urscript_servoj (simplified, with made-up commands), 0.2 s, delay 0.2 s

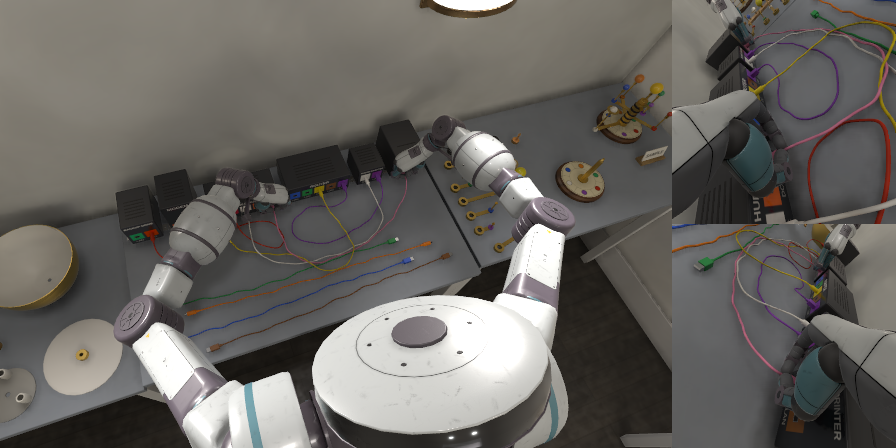R joints 73 52 -65 61 108 -68 -94, 756 -456 37, 12 -8 -99, 6 100 -7, 0, tips 25 48 134, 27 67 137, 9 56 79. L joints 69 28 -62 78 76 -62 -52, 756 37 35, 13 8 -99, -6 100 7, 0, tips 24 -49 133, 27 -69 135, 9 -54 87. Torso joints 518. Base. Camera 51 148 1269, 42 -21 -88, -33 -94 7
right: servoj([1.2657, 0.9066, -1.1386, 1.0643, 1.8788, -1.1839, -1.6338])
right: rq_move(255)
right: set_thumb([0.025, 0.048, 0.134])
right: set_index([0.027, 0.067, 0.137])
right: set_middle([0.009, 0.056, 0.079])
left: servoj([1.2025, 0.4927, -1.0898, 1.3699, 1.3306, -1.0797, -0.9120])
left: rq_move(255)
left: set_thumb([0.024, -0.049, 0.133])
left: set_index([0.027, -0.069, 0.135])
left: set_middle([0.009, -0.054, 0.087])
set_torso([0.518])
set_base([0.000, 0.000, 0.0000])

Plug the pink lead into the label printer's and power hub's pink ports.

right: servoj([1.2659, 0.9050, -1.1365, 1.0605, 1.8786, -1.1858, -1.6405])
right: set_thumb([0.026, 0.062, 0.126])
right: set_index([0.030, 0.055, 0.128])
left: servoj([1.2023, 0.4951, -1.0897, 1.3750, 1.3295, -1.0798, -0.9099])
left: set_thumb([0.026, -0.056, 0.130])
left: set_index([0.029, -0.061, 0.131])
left: set_middle([0.009, -0.055, 0.084])
set_base([0.000, 0.000, -0.0003])
